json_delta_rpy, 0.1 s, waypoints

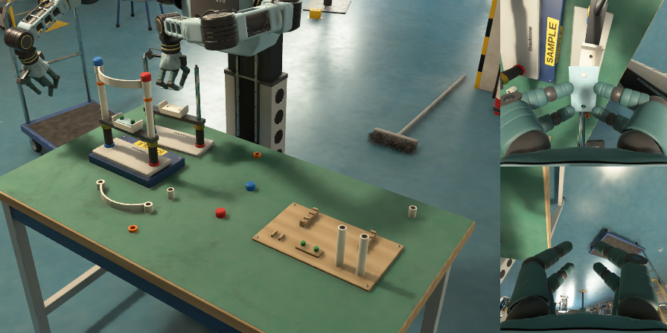R 434 -495 908, -37 -11 -92, 29 -96 -1, 29, tips 18 -23 131, 19 23 131, -19 23 131, -19 -22 131. L 246 -74 945, 0 1 -100, -96 -27 -1, 22, tips 19 19 108, 19 -19 108, -19 -19 108, -19 19 108. Base. Camera 1589 1210 1787, -69 -50 -52, -59 81 0

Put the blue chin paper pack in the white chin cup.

{"right": {"position": {"x": -0.2, "y": -0.1, "z": -0.1}, "rotation": {"roll": -0.1, "pitch": -0.3, "yaw": -0.3}, "index": {"index_x": 0.0, "index_y": 0.1, "index_z": -0.1}, "middle": {"middle_x": 0.0, "middle_y": 0.3, "middle_z": 0.1}, "ring": {"ring_x": 0.0, "ring_y": 0.6, "ring_z": -0.2}}, "left": {"position": {"x": -3.4, "y": -7.6, "z": -29.1}, "rotation": {"roll": -0.7, "pitch": 0.2, "yaw": -6.2}, "grip": 0.06, "thumb": {"thumb_x": 0.0, "thumb_y": -6.0, "thumb_z": -3.9}, "index": {"index_x": 0.0, "index_y": 9.9, "index_z": -6.0}, "middle": {"middle_x": 0.0, "middle_y": 8.9, "middle_z": -5.2}, "ring": {"ring_x": 0.0, "ring_y": -9.0, "ring_z": -5.0}}, "base": {"forward": -0.2, "left": 0.0, "turn_left": 0.0}}
